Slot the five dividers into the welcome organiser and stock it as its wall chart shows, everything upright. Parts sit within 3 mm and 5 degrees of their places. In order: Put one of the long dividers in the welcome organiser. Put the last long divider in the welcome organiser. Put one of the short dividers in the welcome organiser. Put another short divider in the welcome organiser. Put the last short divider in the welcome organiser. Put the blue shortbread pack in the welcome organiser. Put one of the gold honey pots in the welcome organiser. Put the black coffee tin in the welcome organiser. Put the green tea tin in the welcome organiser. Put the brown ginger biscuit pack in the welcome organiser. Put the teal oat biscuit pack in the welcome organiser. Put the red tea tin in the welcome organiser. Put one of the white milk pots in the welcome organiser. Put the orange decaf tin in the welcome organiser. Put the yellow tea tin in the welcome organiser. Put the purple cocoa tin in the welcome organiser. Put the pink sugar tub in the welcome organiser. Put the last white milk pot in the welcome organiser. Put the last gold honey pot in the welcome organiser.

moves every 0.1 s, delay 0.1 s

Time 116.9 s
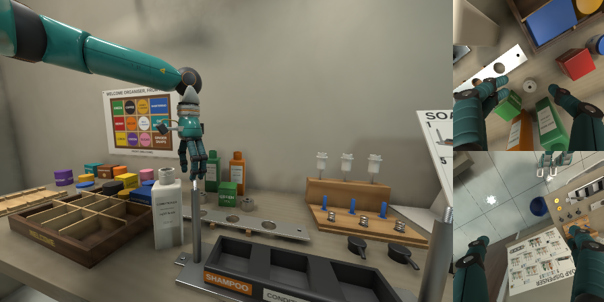C509 R617450248500600500424500565126t500425646i512574647m488574647e598426184 L480529354500600500427500568065t500541645i512460647m488460647e412459325 E540508

L552501508500458500500e547507517
L542500507500466500500
L529501504501476500500
L517500503501485499500
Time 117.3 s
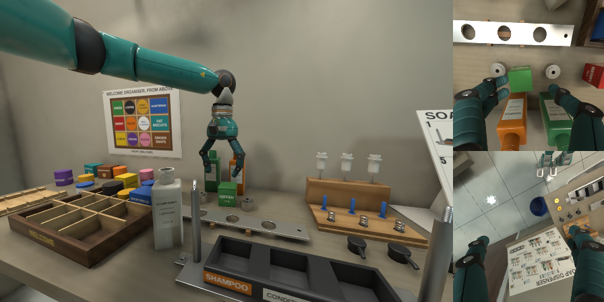C509 R617450248500600500424499565126t500425646i512574647m488574647e598426184 L499530356499600500403499524065t500541645i512460647m488460647e429462331 E540508

L507499502501493499500
hold
L500500500500500500500
hold
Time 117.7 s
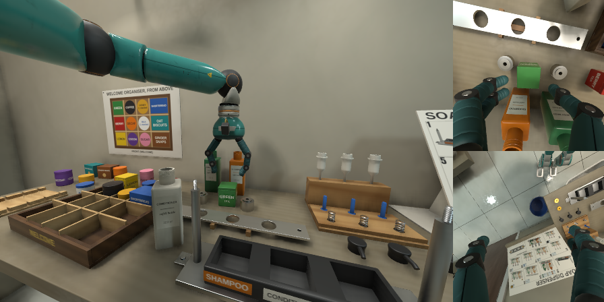C509 R617449248500600500424499565126t500425646i512574647m488574647e598426184 L501529357500600500402500517065t500541645i512460647m488460647e431462331 E540508

hold
L500511500500499500500
L501521500500498500500
L501525500
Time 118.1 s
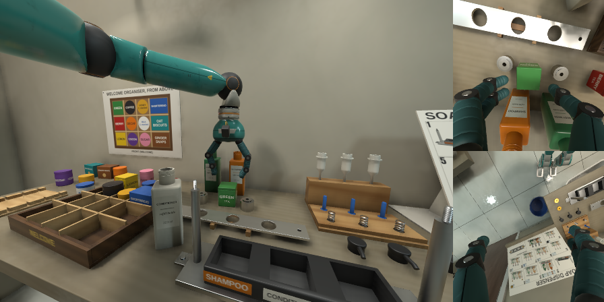C509 R617449248500600500424499565126t500425646i512574647m488574647e598426184 L501532357500600500401500517065t500541645i512460647m488460647e431463331 E540508

L500522500
L500517500
L500511500
L500506500
